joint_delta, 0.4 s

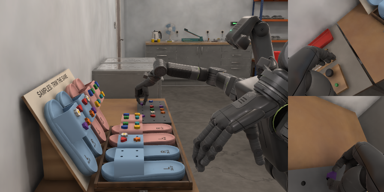R joints 124 89 -97 95 66 -73 45, 513 -586 31, 0 0 -100, 81 -59 0, 6, tips 15 32 124, 16 62 125, 7 44 66, -10 41 58, -22 41 53. L joints 136 97 -68 123 99 -101 27, 358 418 186, 0 0 -100, -100 0 0, 96, tips 15 12 123, 21 -106 124, 4 -106 125, -13 -107 122, -28 -104 102. Torso joints 107. Base. Camera 530 908 432, -2 -97 -24, -100 2 0

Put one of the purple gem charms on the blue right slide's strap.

R522464554588497377592494t501505498i501494499m500500500r499501499l500500500 B500500500
